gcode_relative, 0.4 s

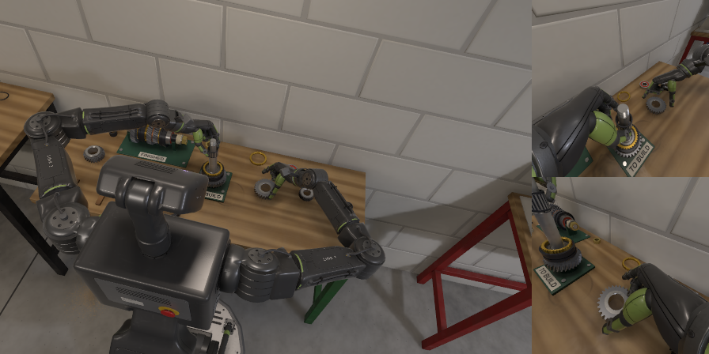R 491 -186 833, -19 48 -86, 92 40 2, 67, tips 15 -9 124, 15 103 125, 6 44 74, -10 40 66, -22 39 60. L 476 15 971, -20 -47 -86, -91 41 -1, 19, tips 15 -23 124, 15 -68 125, 6 -44 65, -10 -42 57, -22 -41 52. Base. Camera -280 -214 1895, 60 3 -80, 20 -97 12

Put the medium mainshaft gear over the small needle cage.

T1 G91 G1 X0.4 Y0.3 Z-24.4 A0.0 B0.0 C0.0 S60.7
T1 M100 (thumb) 0.0 6.2 0.6
T1 M100 (index) -0.1 -6.0 1.0
T2 G91 G1 X-0.7 Y0.3 Z-27.3 A0.0 B0.0 C0.0 S3.3
